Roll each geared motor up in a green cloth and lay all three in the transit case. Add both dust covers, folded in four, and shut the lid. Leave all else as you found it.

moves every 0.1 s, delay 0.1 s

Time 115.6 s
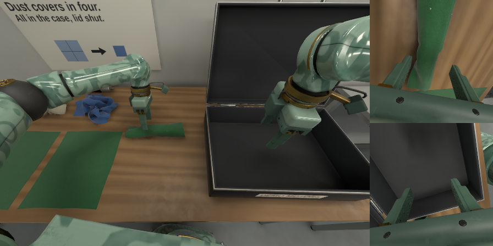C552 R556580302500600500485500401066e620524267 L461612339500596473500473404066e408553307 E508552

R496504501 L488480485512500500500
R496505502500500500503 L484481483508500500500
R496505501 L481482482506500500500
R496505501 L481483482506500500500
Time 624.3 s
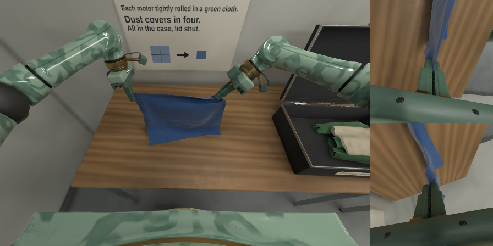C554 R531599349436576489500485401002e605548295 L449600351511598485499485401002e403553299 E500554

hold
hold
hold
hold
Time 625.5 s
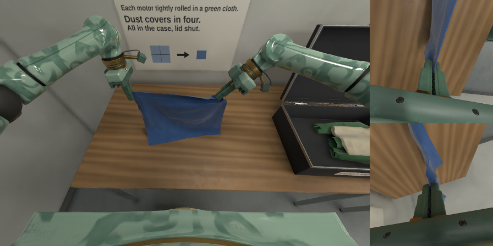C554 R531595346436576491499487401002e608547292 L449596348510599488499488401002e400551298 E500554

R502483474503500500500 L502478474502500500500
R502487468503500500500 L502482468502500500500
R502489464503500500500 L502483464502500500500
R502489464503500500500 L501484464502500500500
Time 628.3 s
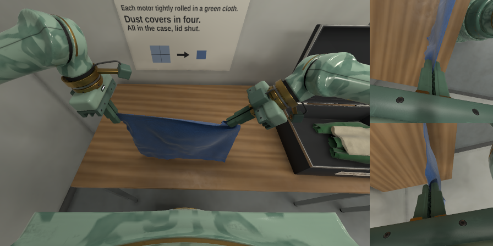C554 R533585309436576500500500400002e629541269 L451582311509600500499500400002e380541283 E500554

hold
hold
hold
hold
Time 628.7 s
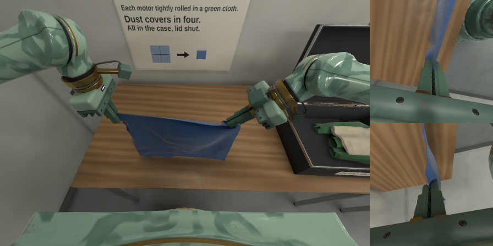C554 R533585309436576500500500400002e629541269 L451582311509600500499500400002e380541283 E500554

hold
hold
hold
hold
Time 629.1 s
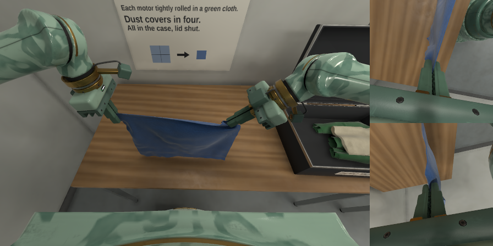C554 R533585309436576500500500400002e629541269 L451582311509600500500500400002e380541283 E500554

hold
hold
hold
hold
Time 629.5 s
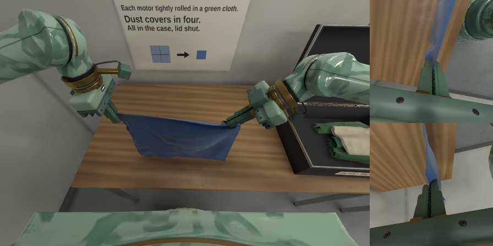C554 R533585309436576500500500400002e629541269 L451582311509600500500500400002e380541283 E500554

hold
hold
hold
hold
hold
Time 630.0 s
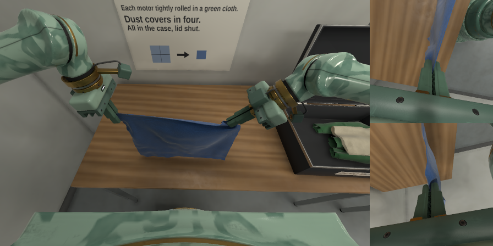C554 R533585309436576500500500400002e629541269 L451582311509600500500500400002e380541283 E500554

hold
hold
R500506507 L500505506
R500513513499500500500 L499510513499500500500
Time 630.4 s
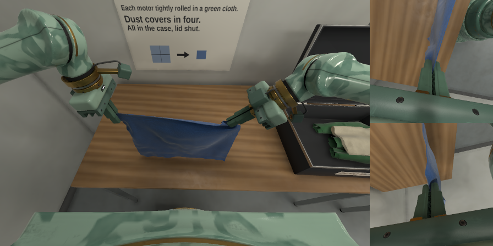C554 R533585309436576500500500400002e629541269 L451582311509600500500500400002e380541283 E500554

R500516516498501500500e492504511 L499513516
R499516517498501499500e492503512 L499513517499500499500e506513504
R499514518498500499500 L499513518498500499500
R499513520497500500500 L499512520497500500500
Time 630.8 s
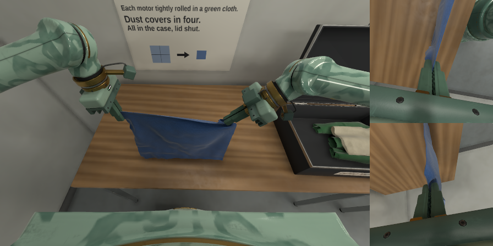C554 R532592315436576499499497400002e626543274 L451587318510599497499498400002e383545285 E500554

R500512522497500500500 L499512522497500500500
R500512522497501500500 L499513522498500500500
R499514522497501500500 L498514522498500500500
R499517522 L498517522498499500500
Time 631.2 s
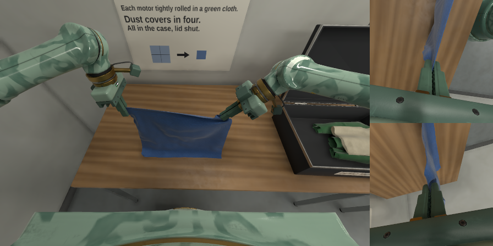C554 R532597324435576495499493400002e621546280 L450593327510599493499493400002e387549288 E500554

R499518523498500499500 L498519522498499500500
R500518522498500499500 L498519522498500500500
R500517519 L498517519
R500515515500501500500 L499514516
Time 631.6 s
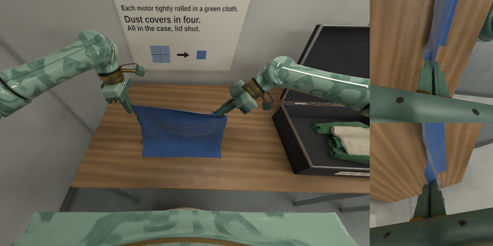C554 R531605334436576491500489401002e615550286 L450601336510599488499488401002e393554292 E500554

R500514513 L499514513
R500514514 L499514514
R500515514 L499514514
R500514513e488504509 L499513513
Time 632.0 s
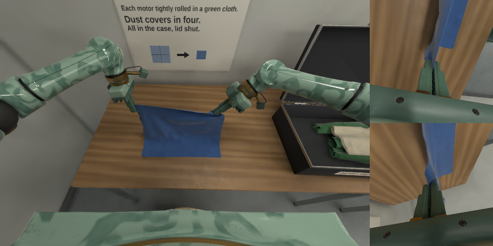C554 R531611341435576492499488401002e610554289 L450607343510599488499488401002e397557295 E500554

R500508508 L499508508
hold
hold
hold
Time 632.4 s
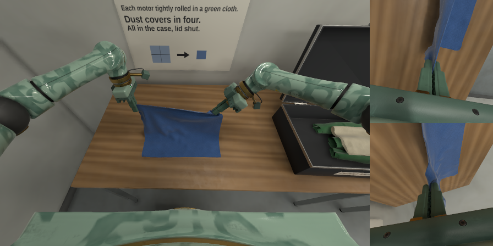C554 R531616345435576492499489401002e607556291 L449611347510599488499488401002e400559295 E500554

hold
hold
hold
hold
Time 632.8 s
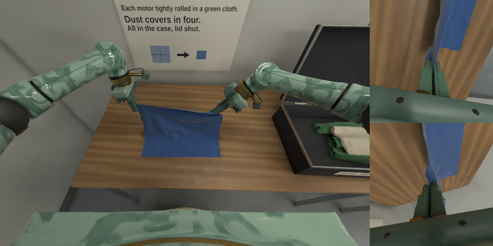C554 R531615345435576492499489401002e607556291 L449611347510599489499489401002e400559295 E500554

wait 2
R501507505502500499500 L500508505503500500500
R502515510505499499500 L501517509505500501500
R502520512506499500500 L501521511506500501500
R502520511507500500500 L501520511507499500500
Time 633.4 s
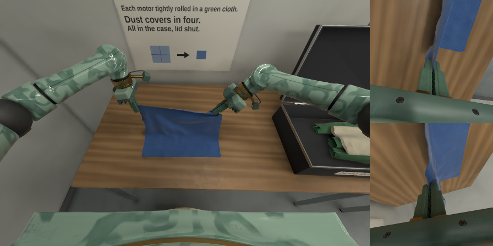C554 R531618347436576494500492400002e606557292 L450614349510599492499492400002e401561295 E500554

R501516506508501500500 L500517506509499500500
R501512501509501499500 L500514500510500500500
R501512498510500499500 L500513497510501500500
R501512497510500500500 L499513496510500500500
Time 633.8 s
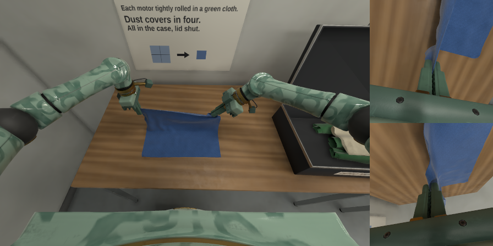C554 R531626350436577502500503400002e605562290 L450622352510599503500503400002e400567292 E500554

R501513491511501499500 L499514489512500500500
R501512483512501498500 L499514480514500500500e479516472
R501511478512500498500 L500514474516500500500
R501511477512500499500 L500514474516500500500
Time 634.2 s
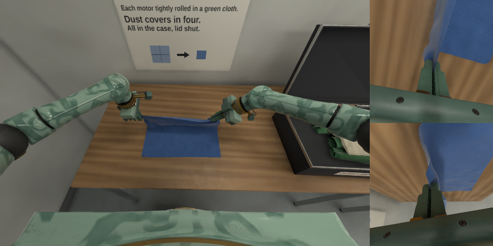C554 R531632346437576515499519402002e610564285 L450628347509597520500520402002e394572284 E500554

R501514477512501498500 L500515476515500500500
R500515477511501498500 L500516476514500500500
R500514477510501498500 L499516476513501500500
R500513478510501497500 L499515477513501500500
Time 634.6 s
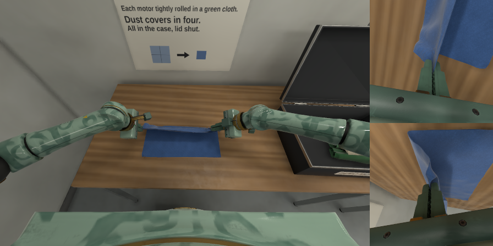C554 R531637336439574528499535406002e616567278 L450635337509590542500542409002e386578272 E500554

R500511482509501497500 L500513481511500499500
R501510487507501498500 L500511486508500500500
R501509490505501498500 L500510489506500500500
R500509490505501498500 L500510489506500500500
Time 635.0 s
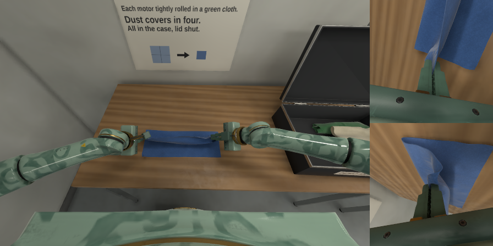C554 R531642329442572538499546411002e618573271 L450641329510583555500555417002e383582262 E500554

R500509490505501498500 L500510489506500500500
R500508490504500499500 L500509489505500500500
R501505494503500499500 L500505493503500500500
R501501498
